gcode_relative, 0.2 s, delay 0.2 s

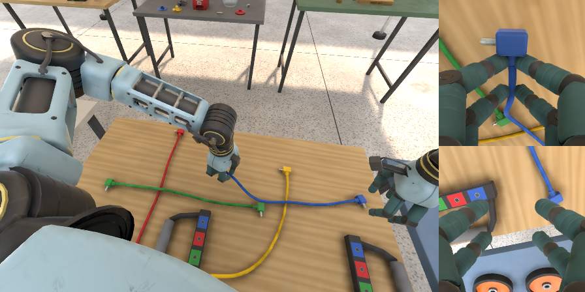R 453 -192 162, 0 0 -100, 99 11 0, 42, tips 19 -29 131, 19 29 131, -19 30 130, -19 -29 131. L 390 180 79, 13 -1 -99, 99 -10 13, 4, tips 18 9 130, 19 -10 130, -19 -10 132, -19 10 132. Base. Camera 119 38 590, 53 31 -79, 51 -86 0

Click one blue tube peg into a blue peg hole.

T1 G91 G1 X7.8 Y8.6 Z2.4 A4.8 B-0.5 C9.2 S42.4
T2 G91 G1 X8.5 Y-30.9 Z6.4 A-2.0 B-5.0 C-11.0 S0.0
